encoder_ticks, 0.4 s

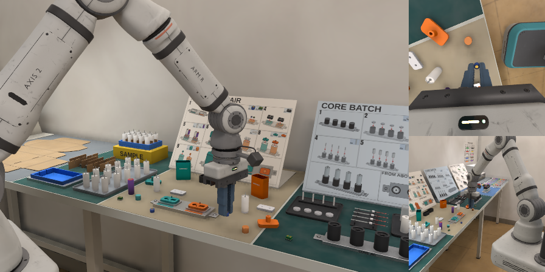R joints 17 31 108 0 41 -110, 549 -147 848, 0 0 -100, -100 -5 0, 11. Torso joints 429. Base. Camera -61 -696 1208, 68 70 -21, 72 -70 0
2239,2398,3274,2051,2518,796,11,429,0,0,2048

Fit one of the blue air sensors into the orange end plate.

2138,2341,3283,2050,2565,793,9,429,0,0,2048
